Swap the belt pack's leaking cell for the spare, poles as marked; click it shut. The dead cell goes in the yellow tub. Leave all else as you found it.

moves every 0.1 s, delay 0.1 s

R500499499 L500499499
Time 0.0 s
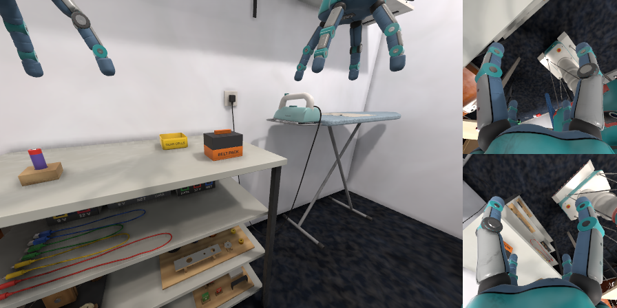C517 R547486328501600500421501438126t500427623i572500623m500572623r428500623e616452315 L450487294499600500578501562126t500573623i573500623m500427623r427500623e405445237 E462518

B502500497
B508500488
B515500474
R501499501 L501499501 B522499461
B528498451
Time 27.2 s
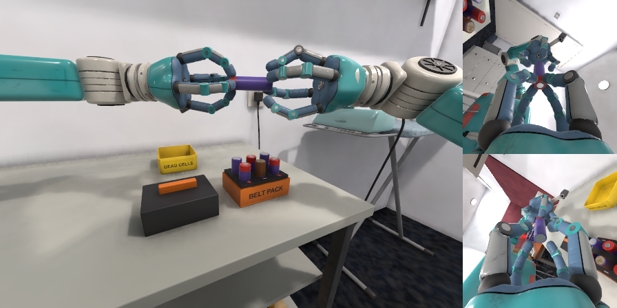C518 R518493322400496508494596473038t500475623i525500623m500525623r475500623e607525263 L501490322600500492508472596014t500514620i514500619m500487620r486500620e386489288 E505518

hold
R500499499t500508500i492500500m500491500r509500500
Rt500507499i494500499m500494498r506500498
Rt500514494i480500491m500479490r521500490
Rt500504500i496500500m500495500r505500500
Ri499500502m500499502r500500502
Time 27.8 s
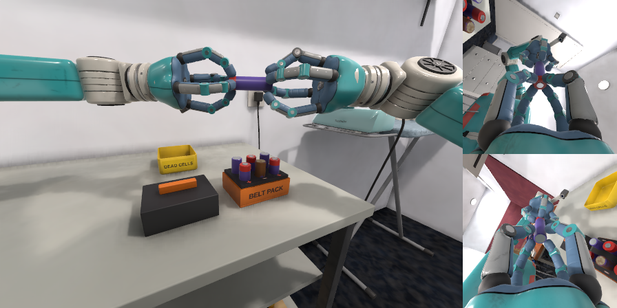C518 R518493322400496508494596473021t500483622i517500621m500517621r483500621e607525263 L501490322600500492508472596014t500514620i514500619m500487620r486500620e386489288 E505518

Rt500505498i491500496m500492497r508500497
Rt500518488i472500481m500473481r527500481
Rt500527478i463500466m500464466r536500466
Rt500525480i465500468m500465468r535500468
Ri465500469
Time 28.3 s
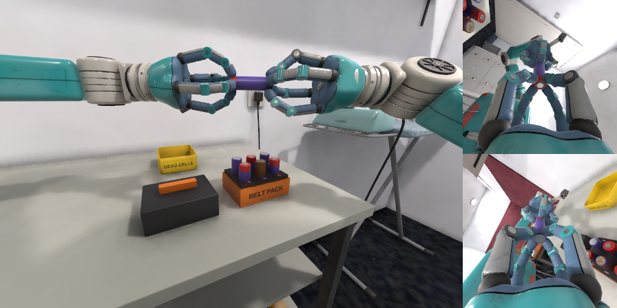C518 R518494322400496508494596474015t500486620i514500621m500514621r486500620e607525263 L502490322600500492508472596014t500514620i514500619m500487620r486500620e386489288 E505518

Rr534500470
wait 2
Lt500487492i481500488m500520488r520500488
R501498499 Lt500500499i499500500m500501500r501500500
L498499499t500501500i501500500m500499500r499500500
R501498499 Lt500502500i502500500m500498500r498500500
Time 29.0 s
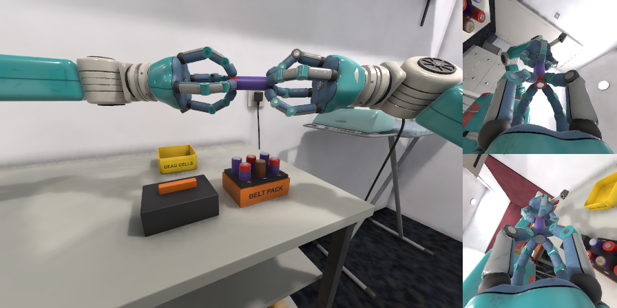C518 R518493322400496509494596474014t500486620i514500620m500514620r487500620e607525263 L502490322600500492508472596017t500516620i515500620m500486621r485500621e386489288 E505518

R501499499 Lt500503500i503500499m500497499r497500499
R502499499 L498498499
R506499499 L493498500t500502500i502500500
R510499498500500498500 L487499500500500501500t500503501i504500501m500495501r496500501e492494495
R513499498500500490500 L482502501501500506500t500505502i505500503m500494503r494500503e488483494
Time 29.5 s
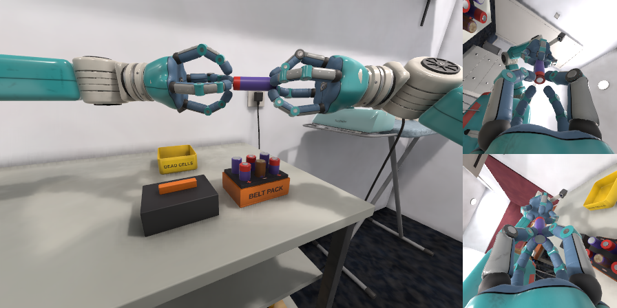C518 R520494322400497509495596473014t500487620i514500620m500514620r487500620e608525263 L499490323600500492508472596023t500519620i518500620m500482620r482500620e385489287 E505518

R513499498499500482500 L481504501501500512500t500505503i506500503m500493503r494500503e488471495
R513499498498500479500 L490505500501500519500t500504502i505500502r495500502
R514500498498500478500 L501506499502500525500t500503501m500497501
R514501498498500477500 L509507499502500527500
R514501498498500477500 L512507500502500528500
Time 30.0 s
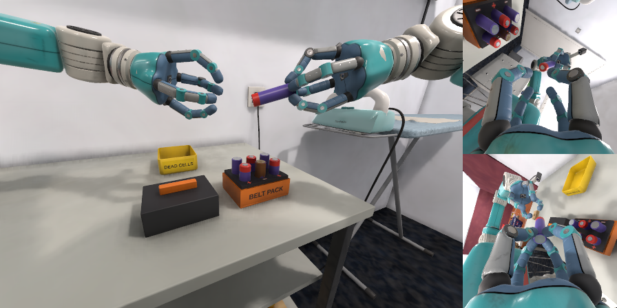C518 R527496321405531508528592471014t500487620i514500620m500514620r487500620e618511266 L495495323594532492517474595036t500525623i525500623m500475623r475500623e382471287 E505518

R513501498498500477500 L513508500502500528500i501500500m500499500r499500500
R514500498498500477500 L513508499503500529500
R514500499499500477500 L513509499502500529500
R513500499499500477500 L514509499502500529500
R513501499498500477500 L514509499502500528500
